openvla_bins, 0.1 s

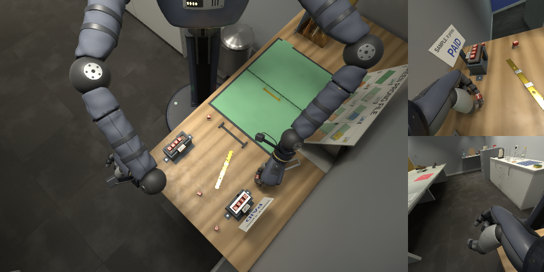R -308 118 818, -66 46 60, -31 -89 34, 22, tips 15 21 124, 15 72 126, 6 44 74, -10 40 66, -21 39 60. L 207 158 959, -21 29 93, 26 -90 34, 5, tips 15 -31 125, 16 -59 126, 6 -43 74, -10 -40 66, -21 -39 60. Base. Camera 981, -1 -36 -93

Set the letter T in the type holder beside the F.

128 128 128 128 128 128 59 128 128 128 128 128 128 128 128 128 128 128 128 128 128 128 128 128 128 128 128 128 0 129 124 127 130 132 127 128 128 126 128 128 126 129 128 126 128 128 128
